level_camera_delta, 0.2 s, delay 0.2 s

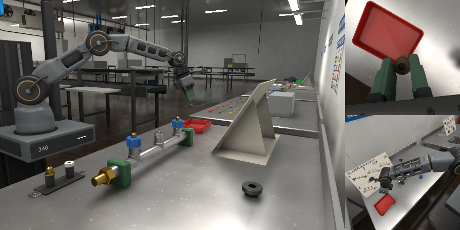R 88 147 1139, 37 92 9, 24 0 -97, 22. Camera 1178, 0 20 98, 100 -2 0

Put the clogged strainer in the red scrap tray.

R513569534500491499478
